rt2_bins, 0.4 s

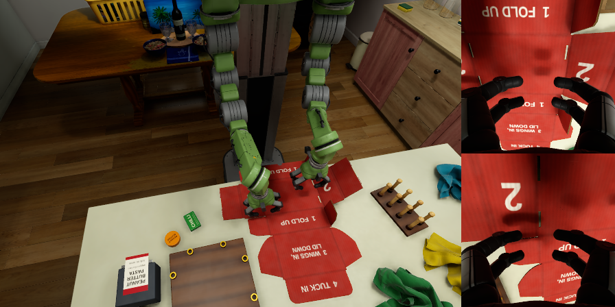R 575 -105 44, -1 19 -98, -2 98 19, 45, tips 18 -30 131, 18 30 131, -18 30 130, -18 -31 131. L 513 75 88, -2 -3 -100, -1 100 -3, 43, tips 18 30 131, 18 -30 130, -18 -30 130, -18 30 131. Base. Camera 968 -259 929, -61 5 -79, 12 99 -3

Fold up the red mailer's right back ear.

0 157 99 113 128 128 128 175 129 127 128 128 128 128 128 129 129 128 129 126 127 118 70 128 128 128 167 128 128 128 128 128 128 128 128 128 128 128 128 128 128 128
